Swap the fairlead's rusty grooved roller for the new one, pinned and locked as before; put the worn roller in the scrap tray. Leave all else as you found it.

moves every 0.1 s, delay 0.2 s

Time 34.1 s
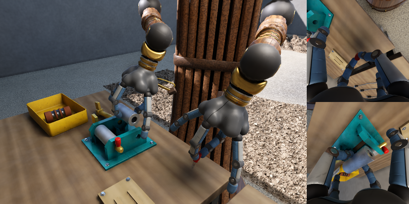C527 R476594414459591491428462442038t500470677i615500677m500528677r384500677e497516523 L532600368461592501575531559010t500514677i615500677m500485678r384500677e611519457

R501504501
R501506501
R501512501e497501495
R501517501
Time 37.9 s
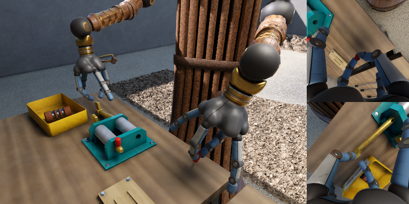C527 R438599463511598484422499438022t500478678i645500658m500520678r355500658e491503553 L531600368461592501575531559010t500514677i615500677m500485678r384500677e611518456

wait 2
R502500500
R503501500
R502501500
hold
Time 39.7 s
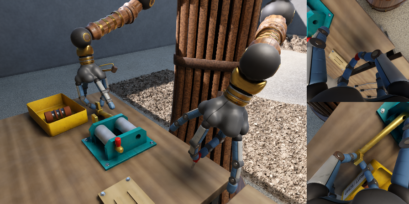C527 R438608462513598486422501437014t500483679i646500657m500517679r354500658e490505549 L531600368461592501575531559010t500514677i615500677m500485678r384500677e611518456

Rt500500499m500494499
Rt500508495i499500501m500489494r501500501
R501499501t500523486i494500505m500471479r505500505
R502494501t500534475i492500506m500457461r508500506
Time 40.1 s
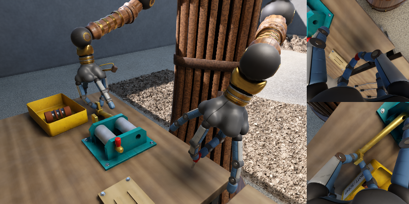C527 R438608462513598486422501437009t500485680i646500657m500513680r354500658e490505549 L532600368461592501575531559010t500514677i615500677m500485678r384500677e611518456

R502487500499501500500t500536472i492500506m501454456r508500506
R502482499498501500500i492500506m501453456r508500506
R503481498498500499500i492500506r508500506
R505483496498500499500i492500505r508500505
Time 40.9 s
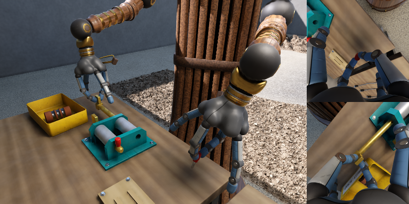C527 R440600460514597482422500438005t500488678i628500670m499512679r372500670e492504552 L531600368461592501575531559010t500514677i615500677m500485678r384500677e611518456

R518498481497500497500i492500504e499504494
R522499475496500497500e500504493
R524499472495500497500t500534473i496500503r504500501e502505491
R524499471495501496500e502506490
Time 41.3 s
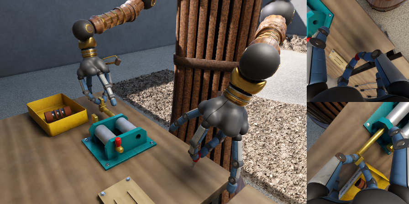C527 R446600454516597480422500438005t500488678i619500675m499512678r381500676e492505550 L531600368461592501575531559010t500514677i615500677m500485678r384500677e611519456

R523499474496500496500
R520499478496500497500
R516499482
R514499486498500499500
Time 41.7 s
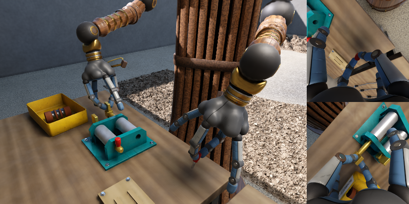C527 R454600442520595475422500438004t500488678i616500677m498512678r384500677e493507546 L531600368461592501575531559010t500514677i615500677m500485678r384500677e611519456

R514499486498500498500
R514499484497500498500
R514499484
R514499486498500499500t499534474m503453455
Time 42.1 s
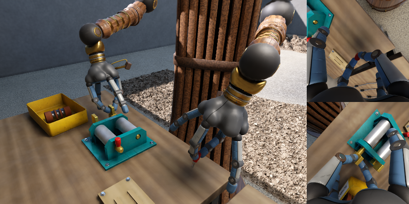C527 R459600436522594473422500438004t500488678i616500677m498512678r384500677e493508544 L531600368461592501575531559010t500514677i615500677m500485678r384500677e611519456

R512499488
R508499493
hold
hold
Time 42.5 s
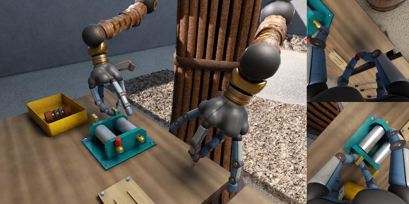C527 R463600431522593472422500438004t500488678i616500677m498512678r384500677e494509541 L532600368461592501575531559010t500514677i615500677m500485678r384500677e611519456

R505500497t500518489m502472481
Rt500501500m500499500 L501499501
Rt500499500m500501500 L497498503501500499500
R504499498499500499500t500499500m501501500 L491497507501500498500
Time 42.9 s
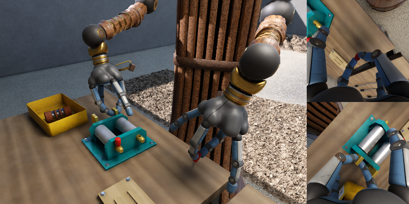C527 R463600431522593472422500438005t500488678i616500677m498512679r384500677e494509541 L531600368461592501575531559010t500514677i615500677m500485678r384500677e611519456

R501495501t500498499m501501499 L480494513501500496500
R499489505t500501499i502500499m501498499r498500499 L471490519502499494500
R495482514499500501500t500496499i504500498m501504499r496500498 L464488524503499492500
R492478524498500502500t500490500i516500491m502511499r484500491 L460487527504500491500
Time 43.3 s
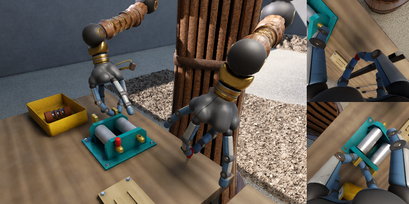C527 R464598430523593471422500438011t500485678i616500677m498516679r384500676e494509541 L525598372466594502576526560010t500514677i615500677m500485678r384500677e610519455

R489479535497500503500t500483501i520500488m502517499r480500489 L458487527504500491500
R487482542496500504500t500483501i520500487m501517500r484500490e505476541 L459487526503500491500
R486483545496500505500t500490501i514500489r485500490e507472543 L460487526503500491500
R486483545496500505500i509500492m500505501r490500493e509471541 L462488525504500492500
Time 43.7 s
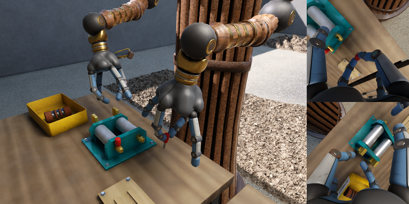C527 R459590442519593468422495438035t500473679i633500668m500527678r368500668e495504551 L508593384479598507578513561010t500514677i615500677m500485678r384500677e605519446

R488485541496500505500t500499500i506500495r492500494 L469493522503500494500
R490487536497500504500i504500497 L477499519502500497500
R493490526498500503500 L485502515502500499500
R496493516498500502500r499500499 L491503511
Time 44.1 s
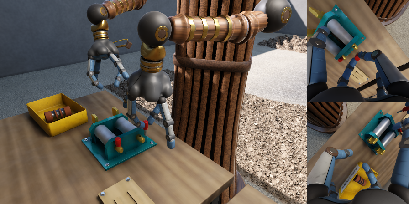C527 R453583461512592463423485438050t500466679i645500658m500535679r355500659e500492569 L493589395491599510579501562010t500514677i615500677m500485678r384500677e594516434

R499497507 L497503505
R501499503 L500502502
L501501500
Rr498500498
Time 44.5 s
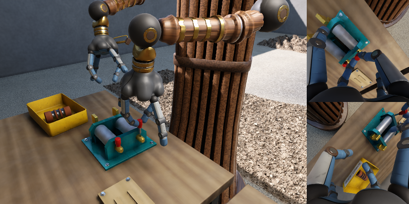C527 R451580467510591461423482439050t500465679i646500658m500535679r355500659e502486575 L489591399492599511578500562010t500514677i615500677m500485678r384500677e591515432

hold
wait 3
L502499500
hold
hold
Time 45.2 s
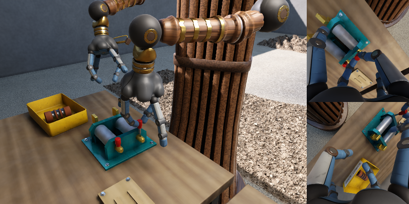C527 R451581467510592461423483439050t500465679i646500658m500535679r356500659e503486575 L489591399491599511579500562010t500514677i615500677m500485678r384500677e591515432

hold
L502500501
L502501501499500502500
L502503500
L502504500
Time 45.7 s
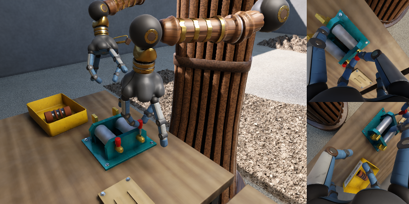C527 R451581467510592461423483439050t500465679i646500658m500535679r356500659e503486575 L489591399491599511579500562010t500514677i615500677m500485678r384500677e591515432

L501504500
L501504500
L501503500
hold
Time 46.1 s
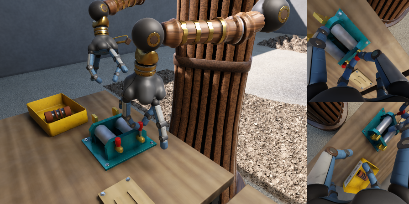C527 R451581467510592461423483439050t500465679i646500658m500535679r356500659e503486575 L489593399490599511578502562010t500514677i615500677m500485678r384500677e592516433

hold
hold
L501503501
L501506501
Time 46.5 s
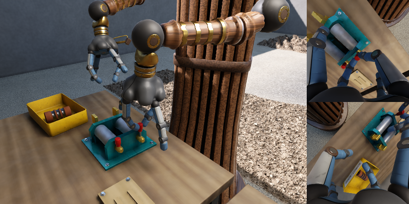C527 R451581467510592461423483439050t500465679i646500658m500535679r356500659e503486575 L489594398490599511578502562010t500514677i615500677m500485678r384500677e592516433

L501507500
L501509500
L501511501
L501510501
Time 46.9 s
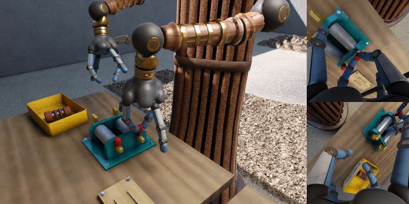C527 R451581467510592461423482439050t500465679i646500658m500535679r356500659e503486575 L489597398490599511579502562010t500514677i615500677m500485678r384500677e592516432

L502512501
L502513501
hold
L502507501t500467475m500545460
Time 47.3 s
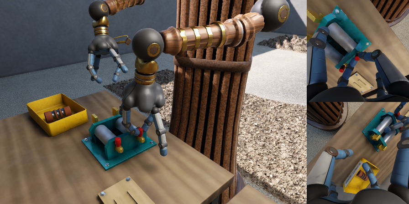C527 R451581467510592461423482439050t500465679i646500658m500535679r356500659e502486575 L489600398489599511579502562010t500514677i615500677m500485677r384500677e591515432

hold
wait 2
L501504501
L501501501
L501499500
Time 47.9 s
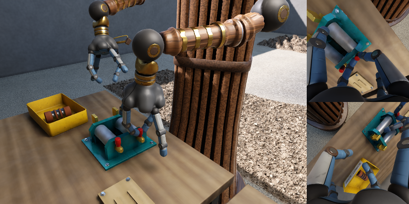C527 R451581467510592461423482439050t500465679i646500658m500535679r356500659e502486575 L489600398489599511579502562010t500514677i615500677m501485677r384500677e591515432

L501497500
L502497501
hold
hold
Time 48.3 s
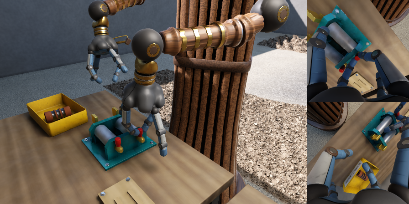C527 R451581467510592461423483439050t500465679i646500658m500535679r356500659e502486575 L489599398490599511579501562010t500514677i615500677m500485678r384500677e591516432

L501497500
hold
Lt500475482m500537471
L501498500t500491495m500514492
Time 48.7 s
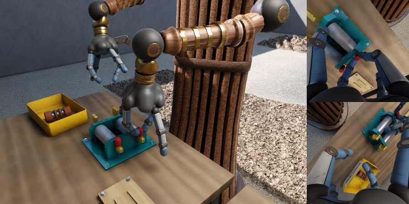C527 R451581467510592461423483439050t500465679i646500658m500535679r356500659e503486575 L489599398490599511578502562010t500514677i615500677m500485678r384500677e591516432

Lt500501500m500499500
Lt500501500m500499500
L502497501t500499499m500501499
L502492500t500499499m500501499
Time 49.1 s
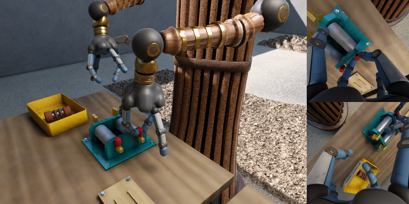C527 R451581467510592461423483439050t500465679i646500658m500535679r356500659e503486575 L489599398490599511579502562013t500515678i615500677m500483678r384500677e591516432

L504486498t500503499m500498499
L509478495500500502500t500511500i514500493m500490500r486500493
L516473493500500504500t500517501i520500488m500484501r483500491
L527471489499501508500t500519501i521500487m500481501r483500490
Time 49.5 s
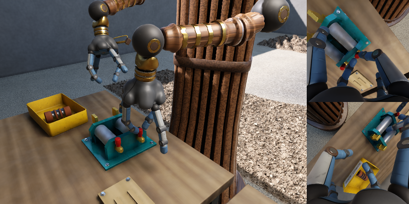C527 R451581467510592461423483439050t500465679i646500658m500535679r356500659e503486575 L490596398489599511579502562014t500516677i615500677m500483678r384500677e592516433

L537472485499501512500t500513501i517500488m500486501r485500489
L540474484499501514500i512500491r486500490
L537477485499501513500i507500494r489500492
L528484489499501509500t500501500
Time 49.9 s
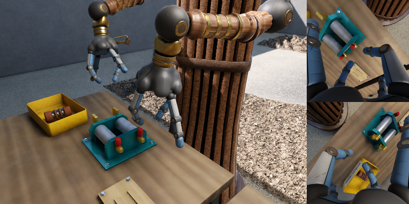C527 R451581467510592461423483439050t500465679i646500658m500535679r356500659e503486575 L500584393477597510578512561053t500537678i638500664m500464679r365500667e602518444

L517490493499500505500i502500498m500499500r498500498
L508495497i504500497
Lr498500498
L501500501500500500500i502500498r495500496
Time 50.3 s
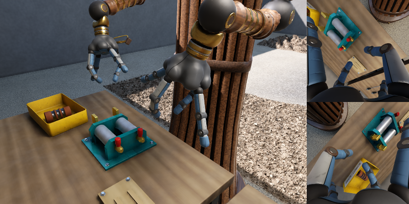C527 R451580467510592461423482439050t500465679i646500658m500535679r356500659e502486575 L511576387463593509576524560059t500539679i643500660m500461679r356500659e609519455

hold
L502500500r497500497
L502500500
hold
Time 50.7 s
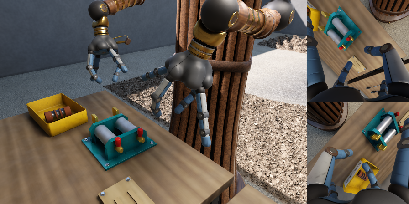C527 R451581467510592461423483439050t500465679i646500658m500535679r356500659e502486575 L511575387463593509576524560060t500540679i646500657m500460679r354500658e610519455

hold
hold
hold
hold
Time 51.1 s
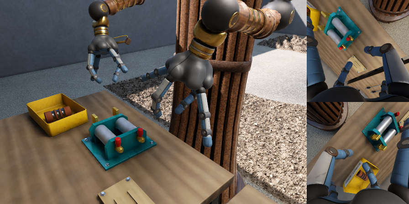C527 R451581467510592461423482439050t500465679i646500658m500535679r356500659e502486575 L511575387463593509576524560060t500540679i646500658m500460679r354500657e610519455

hold
hold
hold
hold
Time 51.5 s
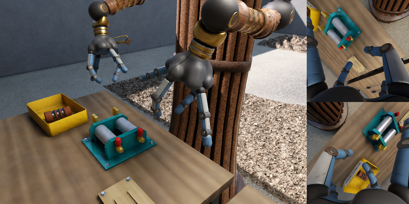C527 R451581467510592461423483439050t500465679i646500658m500535679r356500659e502486575 L511575387463593509576524560060t500540679i646500658m500460679r354500657e610519455

done
